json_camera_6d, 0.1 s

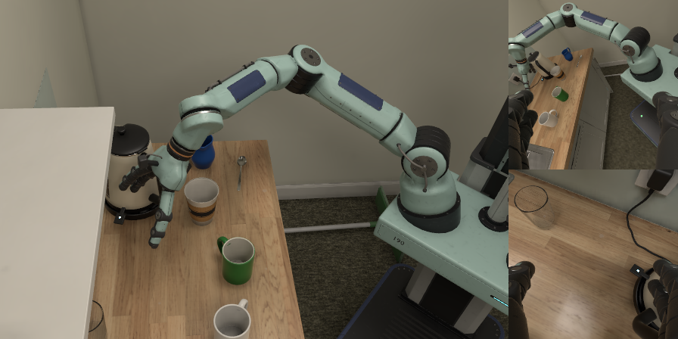R -260 96 1193, -53 74 41, -45 -65 61, 152, tips 0 -91 176, 15 90 178, -15 89 178. L 496 70 848, -50 -5 87, 86 7 50, 152, tips 0 92 177, 15 -91 178, -15 -91 178. Camera 1099, 6 -70 -71
{"right": {"position": [-0.260, 0.096, 1.193], "rotation": [-0.717, -0.140, -0.682, -0.452, -0.653, 0.608], "gripper": 0.152, "thumb": [0.000, -0.091, 0.176], "index": [0.015, 0.090, 0.178], "middle": [-0.015, 0.089, 0.178]}, "left": {"position": [0.496, 0.070, 0.848], "rotation": [0.083, -0.997, -0.005, 0.863, 0.070, 0.500], "gripper": 0.152, "thumb": [0.000, 0.092, 0.177], "index": [0.015, -0.091, 0.178], "middle": [-0.015, -0.091, 0.178]}}

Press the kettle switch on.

{"right": {"position": [-0.233, 0.080, 1.167], "rotation": [-0.720, -0.135, -0.681, -0.454, -0.651, 0.608], "gripper": 0.152, "thumb": [0.000, -0.091, 0.176], "index": [0.015, 0.091, 0.178], "middle": [-0.015, 0.090, 0.178]}, "left": {"position": [0.496, 0.070, 0.848], "rotation": [0.083, -0.997, -0.004, 0.863, 0.070, 0.501], "gripper": 0.152, "thumb": [0.000, 0.092, 0.177], "index": [0.015, -0.091, 0.178], "middle": [-0.015, -0.091, 0.178]}}
